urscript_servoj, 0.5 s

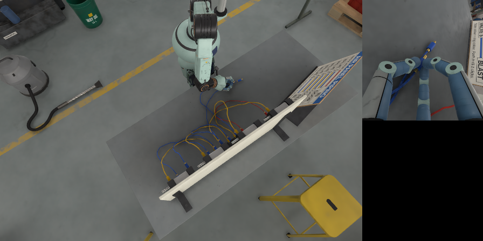R joints 34 48 121 -117 -60 67, 352 -24 877, 13 80 -58, 91 14 40, 6, tips 0 -13 146, 7 4 144, -8 8 146. Torso joints 314. Base. Camera 835 -601 2083, -35 14 -93, 55 83 -8
servoj([0.5862, 0.8411, 2.1097, -2.0450, -1.0459, 1.1645])
rq_move(244)
set_thumb([0.000, -0.013, 0.146])
set_index([0.007, 0.004, 0.144])
set_middle([-0.008, 0.008, 0.146])
set_torso([0.314])
set_base([0.000, 0.000, 0.0000])

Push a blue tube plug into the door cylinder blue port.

servoj([0.5861, 0.8463, 2.1078, -2.0427, -1.0441, 1.1610])
rq_move(239)
set_thumb([0.000, -0.015, 0.146])
set_index([0.009, 0.005, 0.144])
set_middle([-0.010, 0.009, 0.146])
